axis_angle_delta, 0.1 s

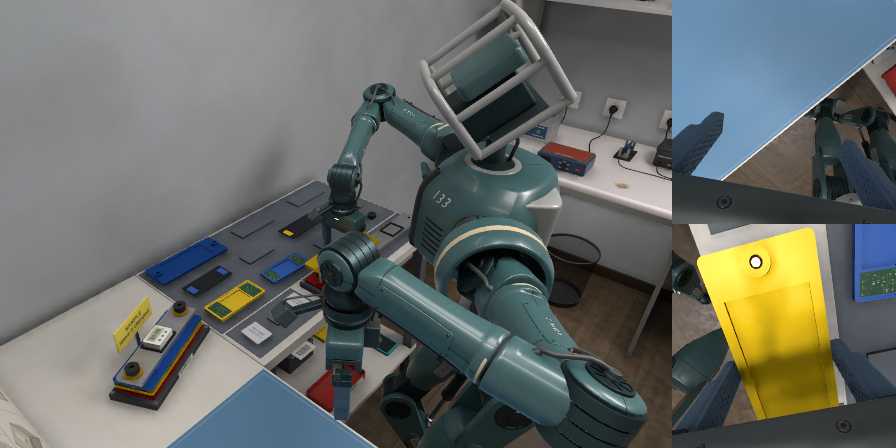R 314 -201 79, 0 0 -100, 82 -57 0, 86. L 274 370 260, 0 0 -100, 0 -100 0, 110. Base. Camera 254 886 849, 6 -84 -54, -100 -8 2

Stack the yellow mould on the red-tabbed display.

right position: 0.0 0.0 -0.9; gripper: 7.7
left position: 0.0 0.0 0.0
